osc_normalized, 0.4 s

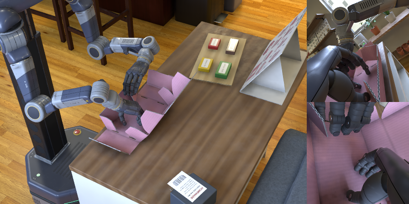R 531 -101 18, 0 -1 -100, 67 75 0, 42, tips 15 17 125, 21 75 125, 4 74 125, -12 75 122, -28 77 109. L 470 -2 76, 12 -59 -80, -5 80 -60, 60, tips 14 -9 124, 21 -84 125, 4 -84 125, -12 -85 122, -27 -87 110. Base. Camera 1286 -1171 1320, -38 63 -68, 87 48 -4

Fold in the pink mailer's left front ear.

[-0.002, -0.002, 0.001, 0.000, 0.000, 0.000, 0.44, 0.000, 0.000, 0.000, 0.000, 0.000, 0.000, -0.002, 0.007, 0.000, 0.000, 0.000, 0.000, 0.000, 0.000, 0.000, 0.127, 0.157, 0.074, -0.019, -0.068, 0.040, -0.20, 0.004, -0.007, -0.001, 0.000, 0.000, 0.000, 0.000, 0.000, 0.000, 0.000, 0.000, 0.000, 0.000, 0.000, 0.000, 0.000, 0.000, 0.000]
